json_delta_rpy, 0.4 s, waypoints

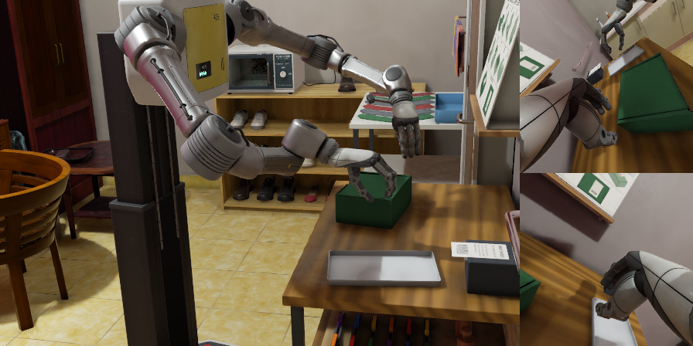R 602 -54 145, 42 8 -91, 91 5 42, 35, tips 14 24 134, 25 76 136, 7 76 136, -12 76 131. L 584 307 149, 14 -11 -98, -40 90 -16, 45, tips 14 -21 135, 25 -82 135, 6 -82 136, -11 -82 132. Base. Camera 982 -1507 673, -41 86 -30, 91 42 -5

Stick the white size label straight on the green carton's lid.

{"right": {"position": {"x": 72.7, "y": -72.0, "z": -8.1}, "rotation": {"roll": -0.1, "pitch": -14.9, "yaw": 2.2}, "grip": 0.25, "thumb": {"thumb_x": 0.6, "thumb_y": 5.9, "thumb_z": -0.4}, "index": {"index_x": 0.0, "index_y": -6.8, "index_z": -0.5}, "middle": {"middle_x": 0.0, "middle_y": -4.2, "middle_z": 0.0}, "ring": {"ring_x": 0.0, "ring_y": -4.5, "ring_z": 0.0}}, "left": {"position": {"x": -19.7, "y": 17.6, "z": 6.3}, "rotation": {"roll": 2.6, "pitch": 3.3, "yaw": 5.0}, "grip": 0.44, "thumb": {"thumb_x": 0.4, "thumb_y": -0.5, "thumb_z": 0.0}, "index": {"index_x": 0.0, "index_y": -0.1, "index_z": 0.0}, "middle": {"middle_x": 0.0, "middle_y": 0.2, "middle_z": 0.0}, "ring": {"ring_x": 0.0, "ring_y": -0.1, "ring_z": 0.0}}, "base": {"forward": 0.0, "left": -0.2, "turn_left": 0.0}}
